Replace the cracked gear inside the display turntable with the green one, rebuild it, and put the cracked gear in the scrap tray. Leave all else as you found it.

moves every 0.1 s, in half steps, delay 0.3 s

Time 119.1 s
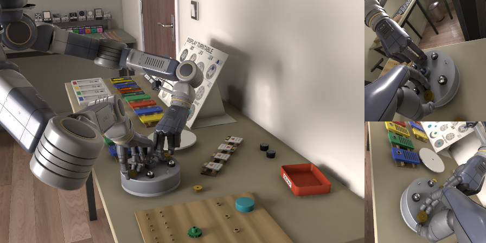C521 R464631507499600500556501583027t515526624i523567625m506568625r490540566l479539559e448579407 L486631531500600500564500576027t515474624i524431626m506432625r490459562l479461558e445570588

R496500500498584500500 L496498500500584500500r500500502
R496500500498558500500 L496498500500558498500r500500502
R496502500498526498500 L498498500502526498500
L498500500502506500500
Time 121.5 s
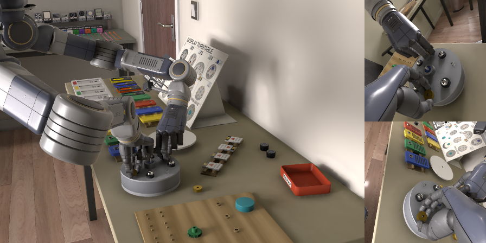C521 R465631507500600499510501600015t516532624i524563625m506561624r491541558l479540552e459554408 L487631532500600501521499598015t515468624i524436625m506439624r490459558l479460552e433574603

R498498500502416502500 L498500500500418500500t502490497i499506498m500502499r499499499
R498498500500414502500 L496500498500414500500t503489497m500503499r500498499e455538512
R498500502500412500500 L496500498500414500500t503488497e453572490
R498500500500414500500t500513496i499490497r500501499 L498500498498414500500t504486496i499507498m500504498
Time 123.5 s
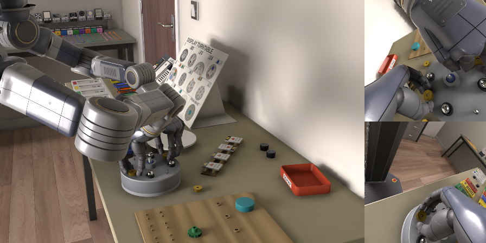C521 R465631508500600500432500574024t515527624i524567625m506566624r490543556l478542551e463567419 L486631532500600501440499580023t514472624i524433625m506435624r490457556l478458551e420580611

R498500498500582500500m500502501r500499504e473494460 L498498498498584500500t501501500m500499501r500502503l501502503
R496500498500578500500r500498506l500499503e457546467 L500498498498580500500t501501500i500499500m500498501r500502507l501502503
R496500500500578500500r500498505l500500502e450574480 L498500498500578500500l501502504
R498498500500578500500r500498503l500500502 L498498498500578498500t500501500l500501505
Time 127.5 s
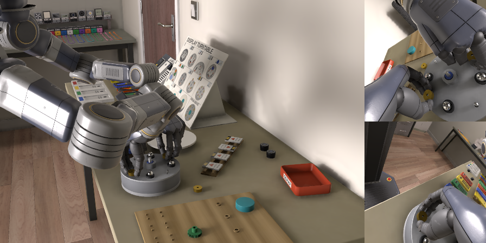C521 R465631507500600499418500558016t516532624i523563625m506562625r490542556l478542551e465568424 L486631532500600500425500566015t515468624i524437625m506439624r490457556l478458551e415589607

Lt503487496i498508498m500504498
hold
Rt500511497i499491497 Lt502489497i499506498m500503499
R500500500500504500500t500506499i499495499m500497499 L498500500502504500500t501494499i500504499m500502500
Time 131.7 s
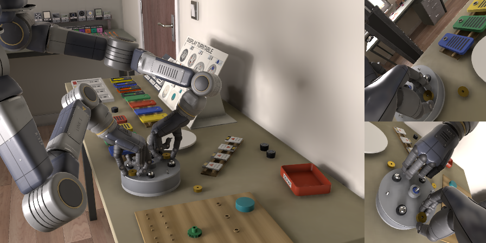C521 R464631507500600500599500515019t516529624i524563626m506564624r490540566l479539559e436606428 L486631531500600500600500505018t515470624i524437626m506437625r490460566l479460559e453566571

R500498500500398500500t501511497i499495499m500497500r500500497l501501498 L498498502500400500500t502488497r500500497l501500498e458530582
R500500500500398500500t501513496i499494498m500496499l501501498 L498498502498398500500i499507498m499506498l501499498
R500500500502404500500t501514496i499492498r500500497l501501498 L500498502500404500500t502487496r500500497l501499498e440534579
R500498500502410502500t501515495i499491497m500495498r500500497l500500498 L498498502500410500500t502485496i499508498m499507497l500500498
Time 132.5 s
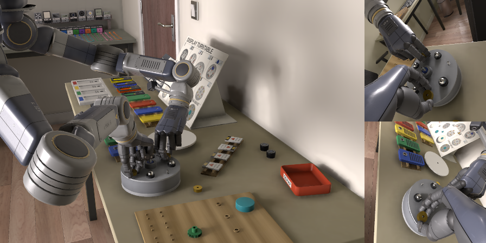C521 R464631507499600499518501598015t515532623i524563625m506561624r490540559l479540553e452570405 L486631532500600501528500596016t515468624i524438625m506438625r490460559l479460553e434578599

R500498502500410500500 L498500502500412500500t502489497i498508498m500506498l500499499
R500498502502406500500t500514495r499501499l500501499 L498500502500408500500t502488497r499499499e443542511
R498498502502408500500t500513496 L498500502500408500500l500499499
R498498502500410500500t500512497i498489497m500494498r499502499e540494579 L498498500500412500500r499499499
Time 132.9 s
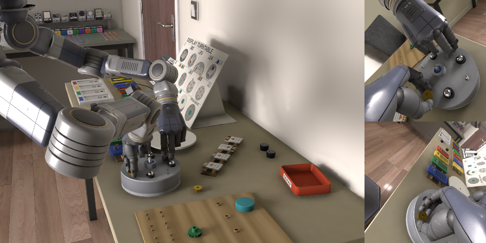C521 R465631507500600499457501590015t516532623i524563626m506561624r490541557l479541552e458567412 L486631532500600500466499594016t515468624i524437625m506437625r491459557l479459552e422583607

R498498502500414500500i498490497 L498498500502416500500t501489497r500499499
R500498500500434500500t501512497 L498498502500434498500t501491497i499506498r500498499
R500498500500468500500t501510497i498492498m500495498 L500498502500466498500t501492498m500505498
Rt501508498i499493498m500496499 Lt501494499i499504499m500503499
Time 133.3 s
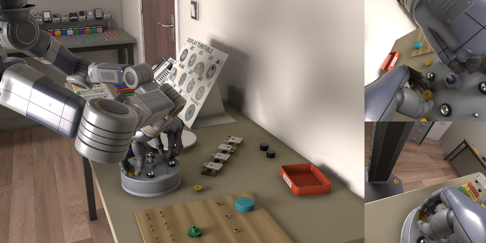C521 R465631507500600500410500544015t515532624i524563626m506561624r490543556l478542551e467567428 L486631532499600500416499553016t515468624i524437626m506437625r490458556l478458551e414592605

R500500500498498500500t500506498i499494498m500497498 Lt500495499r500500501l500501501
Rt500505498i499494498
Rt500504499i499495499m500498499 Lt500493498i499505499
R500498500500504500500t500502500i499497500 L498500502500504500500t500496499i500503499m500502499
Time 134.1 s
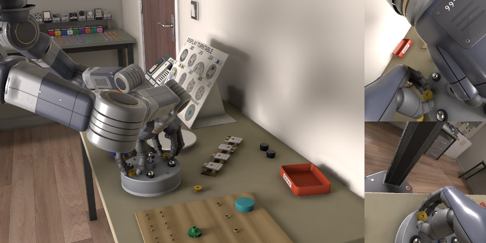C521 R465631507500600500406500534017t515531624i524564626m506562625r490543556l478542551e468566431 L486631532500600499410500543018t515470624i524437626m506437625r490457557l478459551e413595603

R500500498500580500500e466506428 L498500500500582502500i500496500m500496500
R498500498500590500500i500503499m500502500 L500500498500590500500m500497500
R498500498500592500500i500503499 L500500496498594500500
R496498498502588500500r500500501l500500501e468486444 L498500498498590500500t500501500i500499499
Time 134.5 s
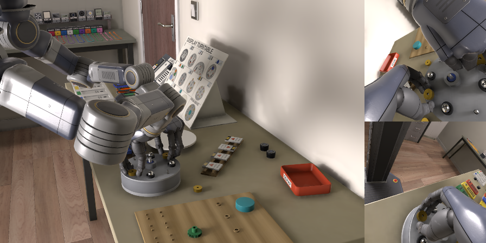C521 R465631507500600499431501572024t515527624i525567626m506566625r490543556l478542551e462568419 L486631533500600501438499579026t515473625i523432626m506433626r490457556l478458551e417586608

R496498498502582500500r500499502e475486462 L498500498500584500500
R496498500500578500500t500499500i499499500m500501500r501497503l501498505e468522470 L498498498500578500500
R496500500500576500500r500498505l500498503 L498498498500576500500
R498500500500576500500l501498505e461566495 L498498498500576500500r500502503l500500501
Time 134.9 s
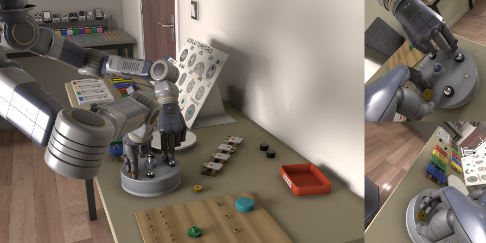C521 R465631507500600499490501599026t515527624i525570625m506566625r490542557l478542551e455566407 L486631532500600501501499600028t515475625i524431625m506432625r490457556l478458551e428581604

R498498500500580500500i500499500m500501500r500500503l500499504 L498498498500580500500i500501501r500502506l501503504
R500498500500588498500r500500502l501499504 L500500498500588500500r500501505l501503506
R502498500500594498500r500500502 L498500498500592500500i500501500r500501503l501501503
R500498500498596498500r500500502 L498498498500592500500r500500502l501501505e550464418
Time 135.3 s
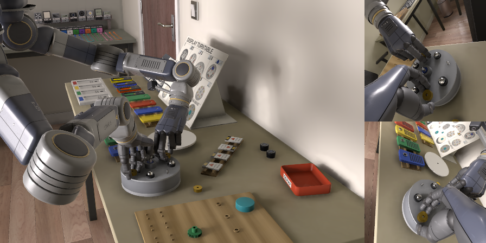C521 R464631507499600500546501589027t515526624i524569625m506567625r490540562l478540557e446580405 L486631532500600500556500583028t515475625i524431625m506432625r490459558l478459552e441575593

R498500498498592500500r500500502 L498498500500590498500r500500502
R498502500498584500500r500500502l500500501e487560591 L496500500500584498500r500500502
R496502498496562500500r500500502 L496500500500562500500r500500502
R496502498496530498500 L498498500500528500500r500500502
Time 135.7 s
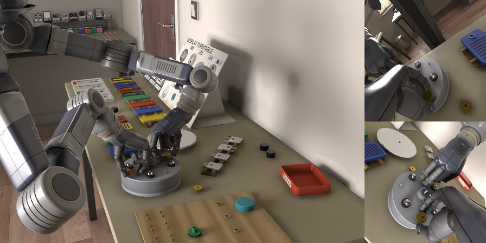C521 R465630507499600501592500538027t515526624i524568625m506568625r490540564l479539559e438600420 L486631531500600500596500528028t515475625i524432625m506432625r490459562l479461558e451568576

Lr500500502
hold
hold
R498500500500498500500t500504500i500495500m500496500 Lt500494500i500504500m500505500
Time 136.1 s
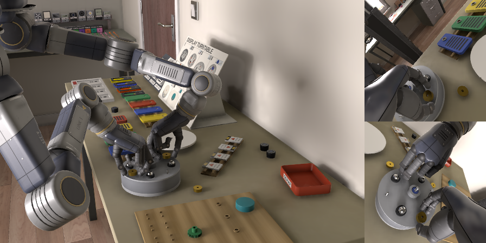C521 R464631507500600500599500510027t515526624i524568625m506568625r490540566l478539560e438605429 L486631531500600500600500500028t515475625i524432625m506432625r490459565l479461559e453566570

hold
R498498500500498500500t500504500i500495500m500496500 L498500500500498500500i500504500m500505500
R498498500500496500500t499500500i499500500m500501500 L498500500500496500500i500501500m500501500
R500500500500490500500t500507498i499497499m500498499r500500499l501500499 L498498500500490500500t501493498i499502500m500503499r500500499l500499499
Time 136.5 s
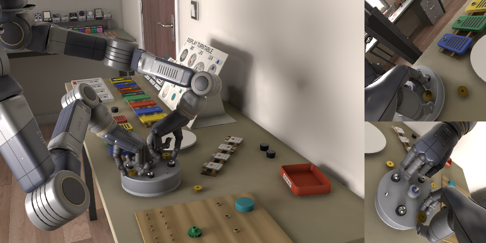C521 R464631506500600500599500511022t515528624i524565625m506565625r490540566l478539560e438605429 L486631531500600500600500501021t515471625i524434625m506435625r490459565l479461559e453566570

R500500500500478500500t501515496i499494498m500495498r500500497l501500497 L498498500500478500500t501490497i499504499m500504498r500500497l501500497
R500498500500446500500t502519494i499491497m500492497 L498500500500446500500t501493498i500503499m500503498e489510535
R500498500500414500500r500500497e521434410 L498500502500414500500t501493498i500503499r500500497l501500497
R500498500500400500500t502519494i499490497m500495498r500500497l501500497 L498498502500400500500t501491498i500504499m500503499r500500497l500500497
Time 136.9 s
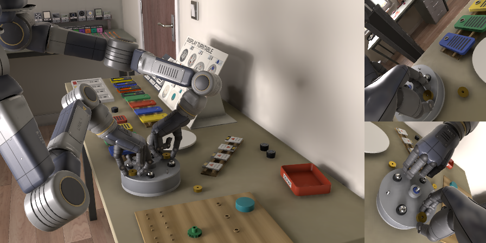C521 R464631507500600500598500520018t515530624i523563625m506563624r490540565l479539559e438604426 L486631531500600500600500509017t515469624i523436625m506437625r490459564l479461558e453567572

R500500500500398500500 L498498502500398500500t501488496i499505498m500505498
R500500500502404500500t502518494r500500497e546386444 L498498502500404500500t502486495i499507498m500506498r500500497l500500498e440534579
R500498500502410502500r500501497l500500498 L496498502500412500500t502486495r500500497l500499498
R500498500502416502500t503517494l500500498e552400496 L496498502500416500500t502485496i499509498m499508498
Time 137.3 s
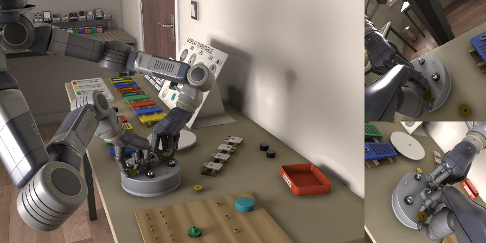C521 R465631507500600499562501578015t515532624i524563625m506561623r490540561l479539555e443587408 L487631532500600501570500571016t515468624i524436625m506437625r490459561l479461555e444574588

R500500500502420500500 L498498500498420500500t502483495m499509497r500499498l500499498
R500498500502422500500m499494498r500501498l500501498 L498498500500422498500i498510497l500499499e443522543
R500498502500416500500 L498500502500418500500t501484495i498509497m500507497r499499499l500499499
R500498502500410500500 L498500502500410500500t501488496i499507498m500505498r499499499l500499499
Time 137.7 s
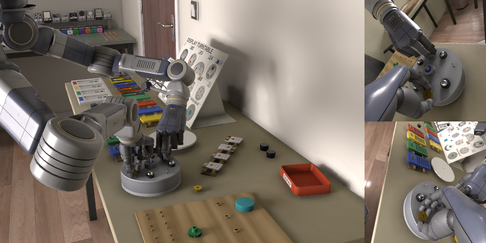C521 R465631507500600499503501600015t515533623i525564625m506561623r490541558l479539553e454566405 L486631532499600500513500599015t515468624i524436625m506438625r490459558l479460552e431580601

R500498502502406500500t502516495i497488496r499501499l500501499 L496500500500408500500t501490497i499506498m500504498l500499499e445532516
R498498502500406500500 L496500500500408500500t501491497r500499499e451548494
R498498502500408500500 L498500502500410500500r500499499
R498498502500414500500t502515495m501495498r500501499l500501499 L498498502500414500500
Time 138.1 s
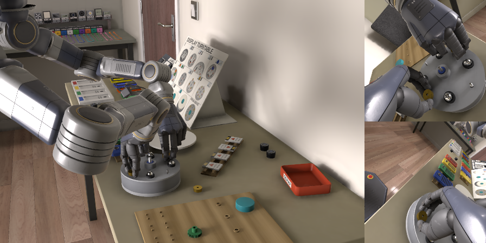C521 R465631507500600500441500581014t516533623i524564625m505561624r490541557l479540552e461567415 L486631532500600500450500587016t515468624i524436625m506438625r490458557l478459551e418586608

R498498500500438500500e525490562 L498498502500436500500t501489497i499507498m500505498
R500498500498472500500t501514496i499489497 L500498502502468500500t501486496i499508498m500506498
R500498498498492500500m500496499 Li499509498m500507498
hold
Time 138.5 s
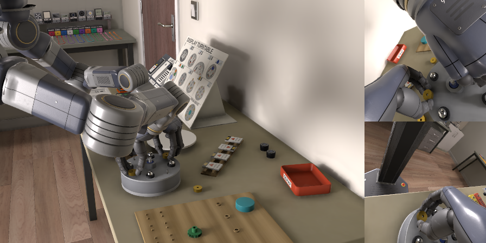C521 R465631507500600501406500534015t516532624i523564625m506561624r490543556l478542551e468566431 L486631532500600499410500544016t515468624i524436625m506438625r490457556l478458551e412596603

Rt501513496i498490497 Lm500506498
R498500500500506500500t501506498i499495499m500498499 L500498500500506500500t500493498i499504499m500503499
R498500500500512500500t501500500i499500500m500499500 L500498500500512500500t500499500i500499500m500499500
R498498500500528498500t500498500i500501500m500501500 L498500500500528500500t500501500i500498500m500498500
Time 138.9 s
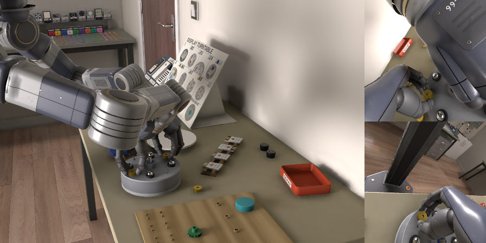C521 R465631507500600500405500530015t515533624i524564625m506561624r490543555l478542550e469566432 L486631532500600500408500540015t515468624i524437625m506439625r490457556l478458551e413596602

R498500500500548498500t500497500i500503500m500503500e482506455 L498500500500548500500t500502500i500497500m500497500
R500500498500566500500t500497500i500504500m500504500 L500500500500568500500t500503500i500496500m500496500
R500500498500580500500e466506428 L500500498500582500500t500503500
R498498498500590500500t500498500i500501500m500503500r500499502l500499501 L500498498500590500500
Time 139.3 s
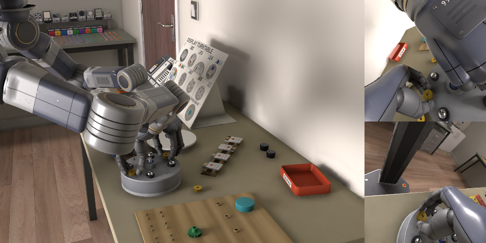C521 R465631508500600500413501550019t516530624i524566626m506562624r490543555l478542550e466567426 L486631532500600500419500559019t516470624i524434626m506437625r490457556l478458551e414593605

R496498496500594500500t500498500r500498506l501498505e462490431 L498498498500592500500i500498500
R496498498502590500500m500502500 L498498496498590500500t500501500i500499500m500499500r500500501
R496498498502582500500m500501501l500499503e465510459 L498498496498584500500t500501500i500501500r500501502l500501502
R496500500500578500500m500501501r500500502l500500502e452558472 L498498498500580498500t500502500m500499500r500501504l500501503
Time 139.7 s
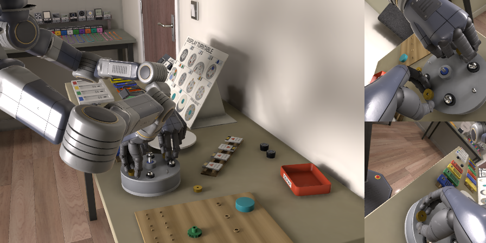C521 R465631507500600499462501592025t515527624i524568626m506566624r490541558l478541552e458567411 L486631532499600501471499596025t516472624i524431626m506433625r490457556l478458551e422584607

R498500500500580500500r500500502e449576486 L498500498500580498500r500503504l501502506
R500498498500582500500t500499500 L498500498500582500500r500501506l500500504
R498500498500586500500r500500502l500500502 L498498498500586500500l500500502
R500500500498590498500r500500502 L498498498500590500500r500500504l500500502
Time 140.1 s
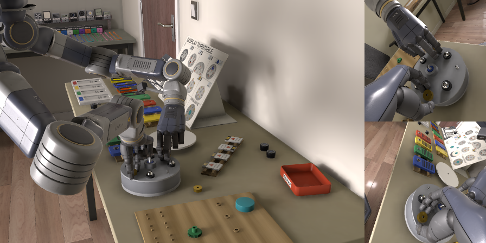C521 R464631507500600500521500598026t515526624i524568626m506568625r490541562l478540556e449575405 L486631532500600500532500595027t515474624i524432626m506432625r490459559l478460554e435578598

R500498500498594498500r500500502 L498500500500592500500
R500498500498594498500r500500502l501500501 L498500500500592500500r500500502e546460422
R498500500498588500500l501500501 L496498500500588500500l501500502
R496502500498580500500 L498498500500580498500
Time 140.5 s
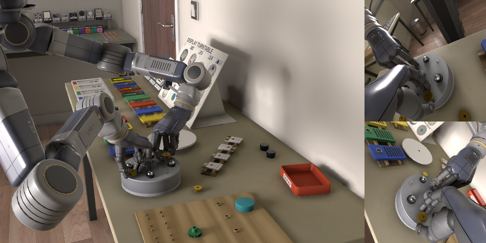C521 R464631507499600500577500563027t515526624i524568626m506568625r490541564l478540558e439595413 L486631531500600500584500554027t515474624i524432626m506432625r490460565l478460557e447572582

R496504498498554500500l500500501 L498500500500552500500
Rl500499501 L498500500502520500500l500501501
R498502498496504498500
R498500500
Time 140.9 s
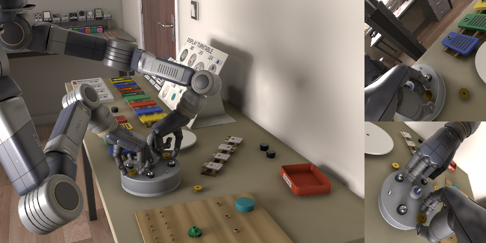C521 R464630507499600501599500512027t515526624i524568626m506568625r490541566l479540559e434607429 L486631531500600500600500502027t515474624i524432626m506432625r490460566l479460559e453566570

hold
Rt500501501i499496500m500497500 Lt500498500i500503500m500503500
Rt500504501i499494500m500495500 Lt500495500i500506500m500505500
R498500498500498500500t500504500m500495500 L498498500500498500500m500505500
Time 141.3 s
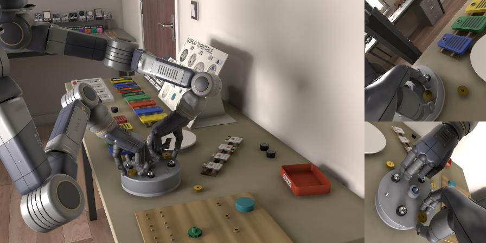C521 R464631507500600500599500511027t515526624i524568626m506568625r490541566l478539560e435607431 L486631531500600500600500500027t515474624i524432626m506432625r490460566l478461560e453566570

Rt500502500i500498500m500499500 Lt500496500
R498498498500496500500t500507498i500496499m500497499r500500499l500500499 L498498500500496500500t500497499i499502499m500501499
R498498500500492500500t501513497i499493498m500495498r500500497l501500497 L498498500500492500500t500492498i499505498m500503498r500500498l501499498
R498500500500484500500t501517495i499491497m500493497 L498498500500484500500t501489497i499506498m500505498r500500497
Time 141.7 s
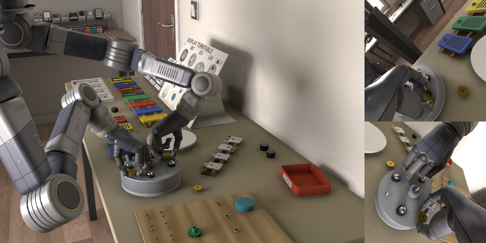C521 R464631507500600500599500511020t515528625i523563626m506563625r490541566l478539560e435607430 L486631531500600500600500501019t515470624i524436626m506437626r490460566l478461560e453566570

R500500500500454500500t501515496r500500497l501501497e514468445 L498498500500454498500t501489497i499507498m500505498l501500497
R500498500500418500500t501513497m500496499r500500497l501501497 L498498500500418498500m500505498r500500497l501500497e475520562
R498498500500400500500t501509498i499494499m500498500 L500498502498400500500t501489497i498508498m500505498r500500497
R498500500500398502500r500500497l500500498 L500498502498398500500l500500498e450534584
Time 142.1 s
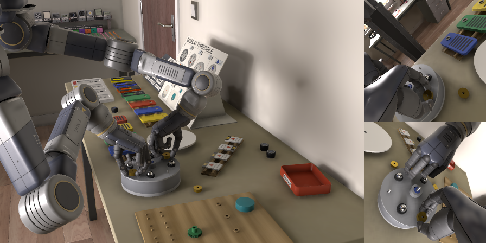C521 R464631507500600499596500529015t515531624i524562625m507560624r490541563l479539557e436604424 L486631531500600501598500519016t515469624i524437625m506438625r490460563l479460558e452568573

R498500500502402502500t501507498i499495499r500500497l500500498 L498498502500404500500r500500497l500500498
R498500498502408502500t501505498m499498499 L498498502500410500500
R498500498502414502500t501504499i499496499m499499500r500501499l500501499 L498498502500414498500t501491497i499507498m500505499r500499497l500499498e437532561
R498500500500418500500t501502500l500501500 L498498502500418498500t501492498m500504499l500499498
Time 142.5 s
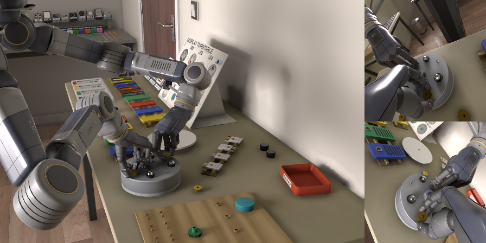C521 R465631507500600499550501586016t515531624i524563626m507561625r490540560l479540554e444584406 L486631532500600500560500580016t515468624i524437626m506438625r490460560l479461555e442575591

R500500500500420500500t501503499m500498499r500501501l500500501 L498500502500420500500t501491498r500499498
R500500500500416500500t501503499l500500502 L498500502500416500500t501491497m500505498l500499498e443522539
R498500500500410502500t501502499m500499499r500500502 L498500502500410500500r500499498
R498500500500406502500 L498500502500408500500t501492497i499506498m500504498l500499499
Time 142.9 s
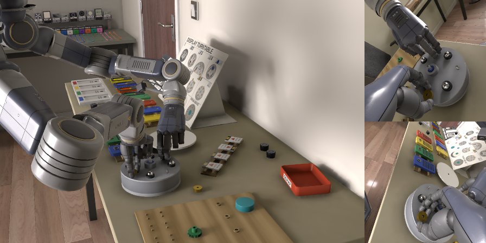C521 R465631507500600499491501600017t515531624i524564626m506562625r490541559l479540553e454568406 L486631532500600500501500600016t515468624i524437626m506438625r490459558l479460552e428582603

R498500500500406502500t501506499i499492498m500497499 L498500502500410500500t500493498i499507498r499499499
R498500500500410500500t501509498i499491497m500496499r499501498l500500499e540494579 L498500500500412500500t500490497i498508497m499505498r499499500
R498500500500416500500t501510498m500495499l500501498 L498498500500416500500t500487496i498509497m499506498
R498500498500432500500t501508498i499493498m500496499r500501497 L498498500500430500500t501486496i498509497
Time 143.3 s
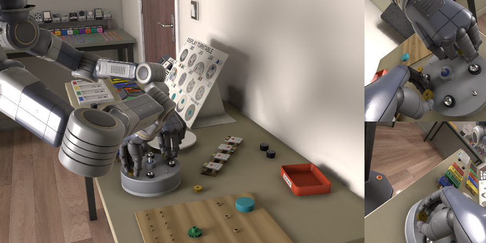C521 R465631507500600500430500571017t515531624i524564626m506562625r490541561l478540555e462570419 L486631532500600500438500578016t516468624i525437625m507438625r490458556l478458551e417587608

R498498498500464500500t502507498m500497499r500501497l500501498 L500498502502462500500t501485495i498510497m500507497
Rt502506499i499495499m500498499
Rt502504499m500499499r500500499 Lt501487496i498509497m500505498
Rt501503499r500499501l501499501 Lt500486496m500505498
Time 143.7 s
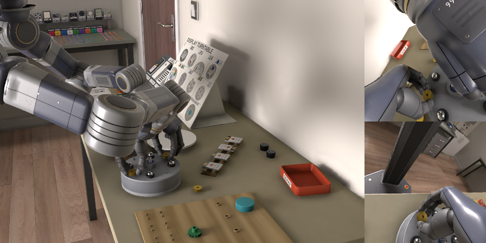C521 R465631507500600500405500531016t515531624i524563626m506561625r490542558l478541553e468568432 L486631532500600499409500541015t516468624i524437625m506439625r490457556l478458551e414594604

R498500498500504500500t501502500i500497499m500499500r500500501 L500498502500504500500t500491498i499506499m500503499
R498500498500512500500t500501500i500499500m500499500r500501500l500501500e499496492 L500498500500510500500t500498500i500501500m500501500
R498500500500524500500t500499500i500501500m500501500r500501499l500501499 L500498500502524500500t500501500i500499500m500499500
R500500498500544498500t500498500i500503500m500503500 L500500500502544500500t500502500i500497500m500497500
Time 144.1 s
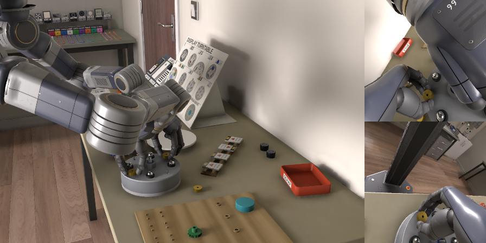C521 R464631507500600500405500531017t515530624i524563626m506562625r490542558l479541553e468568432 L486631532500600500409500541015t516468624i524437625m506439625r490457556l478458551e414594604

R500500498500564498500t500497500i500504500m500504500e473512442 L500500500500562500500t500503499i500497499m500496499
R498500498500578500500t500496500i500506500m500505500r500499501l500499501 L498500500500578500500i500497500m500497500
R498500498500586500500i500504500r500498503e462504429 L498498498500586500500
R498498498500590500500i500501499r500499503l501498504 L500498498498590500500m500498500r500501501l500501501
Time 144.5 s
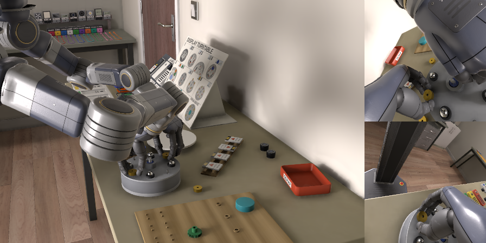C521 R465631507501600499419501559022t515528625i524566626m506564625r490543557l478542552e464569423 L486631532500600501425499567021t516471624i524434625m506436625r490457556l478458551e416588608

R498498498502590500500r500499507l501497504 L500498498498590500500t499500500r500501502
R496500498502584500500 L500498498498586500500t499501501m500498500r500501504l500501501
R496500498500580500500l501499503e465520469 L498498496498582500500r500501503l501501505
R496498498500580500500r500500502e460546481 L498498498500580500500t499501501m500499501r501503504l501501505
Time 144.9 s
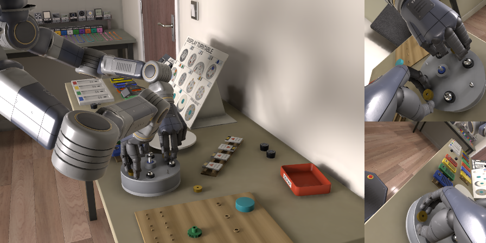C521 R465631507500600499473501596028t515525624i524568625m506568625r490541561l479540555e456569409 L486631532500600501482499598024t516472623i524432626m506434624r490458557l478459552e425581606

R496498500500580500500 L498498498500580498500t500501500r500501505l501501503
R498500500500584500500r500499501l500500501 L498498498500584498500l500500502
R500500500500590498500l500500501 L498500498500588500500r500499503l500500502e562462427
R502498500500592498500 L498500498500592500500r500500502
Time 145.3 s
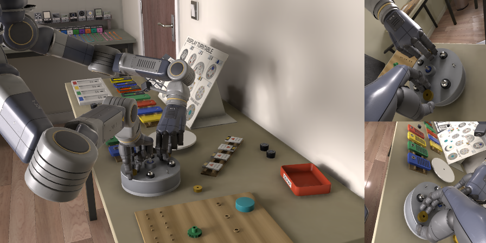C521 R464631507499600500532501595028t515525624i524568625m506568625r490541565l479538558e447577404 L486631532500600500542500591026t515474624i524432626m506432625r490461562l479460556e438576596

R500498500498594500500l500501501 L498500500500592500500r500500502l500500502
R498500500498592500500 L498500500502590500500
R498500500498586498500 L498498500500584498500e529468436
R496502498496562500500 L496498500500562500500
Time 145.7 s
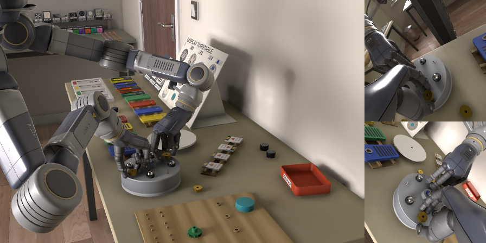C521 R464630507499600501585500553028t515525624i524568625m506568625r490540566l479538559e438597415 L486631531500600500590501544027t515474624i524432626m506432625r490460565l478460558e449569580

R496504498496530500500 L498498500500528500500
R498502498 L498500500
hold
hold
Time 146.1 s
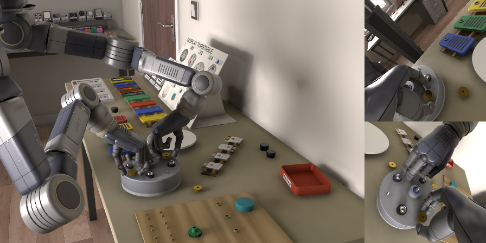C521 R464630507500600501599500511028t515525624i524568625m506568625r490540566l479539559e435607430 L486631531500600500600500500027t515474624i524432626m506432625r490460566l478460559e454565570

R498500500500498500500t500506500i500496500m500496500 Lt500496500i500506500m500505500
hold
R498500500500498500500i500495500m500495500 L496500500500498500500m500505500
R498500500500496500500t501501500i499500500m501500500 L498500500500496500500t500497501i499501500
R500498500500490500500t501507498i499498499m500498499r500500499l500500499 L498498500500490500500t500496499i499503499m500502499r500500499l501500500
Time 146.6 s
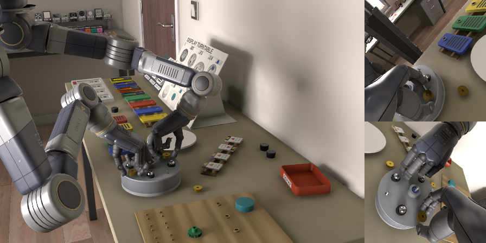C521 R464631506500600500599500511024t515528625i524567625m506566625r490540566l479539559e435607430 L486631531500600500600500501023t515473624i524435626m506434625r490460566l478460559e454565570

R500498500500478500500t502515495i499494498m500495497r500500497l500500497 L498498500500478500500t501491498i499506498m500504498r500500497l501500498
R500500500500446500500t502519493i499492497m499493496e515462439 L498500500500446498500t501489496i499507497m500505497
R500498500500414500500i499492498m500494498r500500497 L500500500500414498500t501491497i499506498r500500497l501500497
R500498500500400500500t502518494i499491498m500494498r500500497l501501498e530412403 L500498502500400500500t501490497i499507498m500506498r500500497
